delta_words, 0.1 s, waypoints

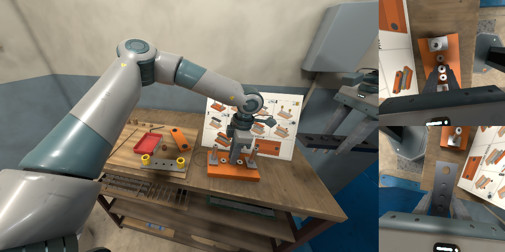R 457 266 304, 0 100 0, 12 0 99, 56. L 180 408 364, 0 100 0, -11 0 -99, 23. Base. Head 22 33. Camera 463, 0 55 83, 100 0 0

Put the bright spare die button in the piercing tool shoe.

R left 1 up 4 tipaway 0 close 10 L left 1 down 4 tipaway 0 close 23 B500500500 E499500
